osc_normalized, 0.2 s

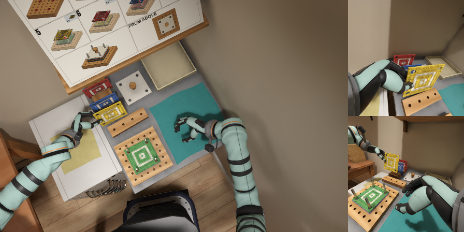R 429 -161 135, -25 59 -77, 92 39 0, 30, tips 13 18 105, 18 60 105, 4 61 105. L 539 114 134, 11 -80 -59, -92 -30 24, 0, tips 13 -33 104, 20 -45 105, 4 -46 104. Base. Camera 275 -95 1147, 22 -5 -97, -19 -98 1

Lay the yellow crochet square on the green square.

[0.000, 0.000, 0.000, 0.000, 0.000, 0.000, 0.25, 0.000, 0.000, 0.000, 0.000, 0.000, 0.000, 0.000, 0.000, 0.000, -0.156, -0.074, 0.084, -0.098, 0.318, 0.002, 1.00, 0.000, 0.000, 0.000, 0.000, 0.000, 0.000, 0.000, 0.000, 0.000, 0.000, 0.000, 0.000]
